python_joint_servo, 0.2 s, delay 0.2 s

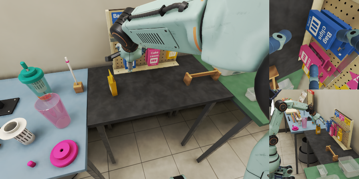R joints -18 3 94 -38 40 56, 589 83 192, 63 -16 -76, 72 -24 65, 82, tips 0 -49 147, 43 24 146, -43 24 147. Torso joints 72. Base. Camera 84 191 517, 67 -16 -72, -24 -97 0
arm.servo_j([-0.312, 0.044, 1.648, -0.663, 0.698, 0.986])
arm.gripper.move(0.082)
arm.move_thumb(0.000, -0.049, 0.147)
arm.move_index(0.043, 0.024, 0.146)
arm.move_middle(-0.043, 0.024, 0.147)
torso.move(0.072)
base.move(0.000, 0.000, 0.000)

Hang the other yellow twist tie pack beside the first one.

arm.servo_j([-0.460, 0.130, 1.492, -0.720, 1.020, 1.324])
arm.move_thumb(0.000, -0.050, 0.147)
arm.move_middle(-0.043, 0.025, 0.147)
